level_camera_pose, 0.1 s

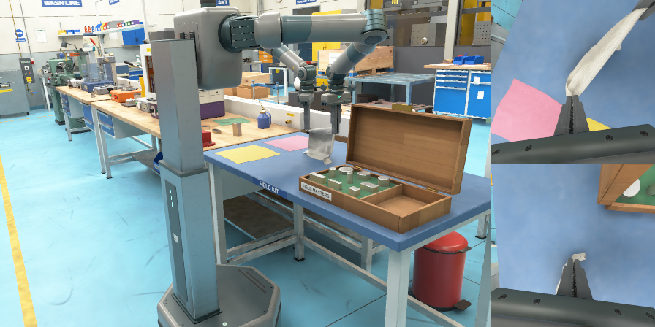R 378 414 1764, 0 100 0, -88 -1 -47, 3. L 279 432 1952, 0 100 -1, -33 -1 -94, 3. Base. Camera 566, -2 30 96, 100 5 0
R594604691500600500412499453003 L570608738500600499467499406003 B500500500

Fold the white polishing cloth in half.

R599609694500600500412500453005 L574613741500600499467499406001
